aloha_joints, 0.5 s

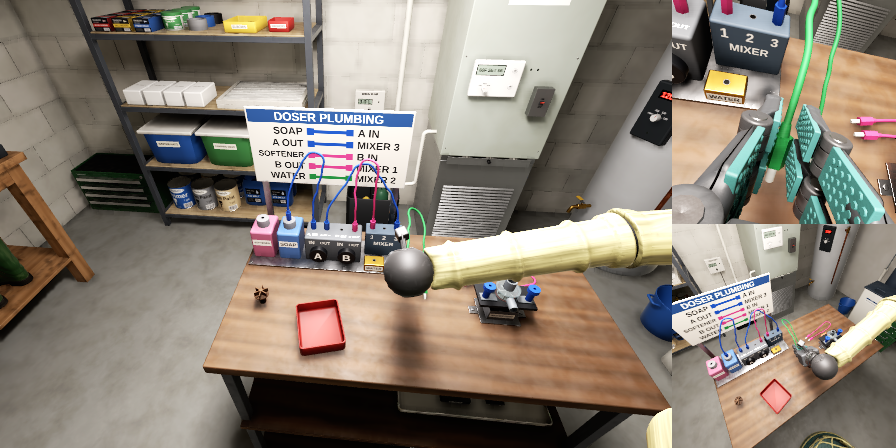R joints 97 59 65 136 32 89 109, 654 -279 152, 68 -31 -66, -41 -91 0, 15. Torso joints 730. Camera 134 -16 730, 76 -13 -63, -17 -98 0
[1.698, 1.030, 1.137, 2.378, 0.557, 1.548, 1.910, 0.13, 0.730]

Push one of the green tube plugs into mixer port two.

[1.584, 0.847, 0.971, 2.156, -0.196, 1.770, 2.081, 0.00, 0.730]
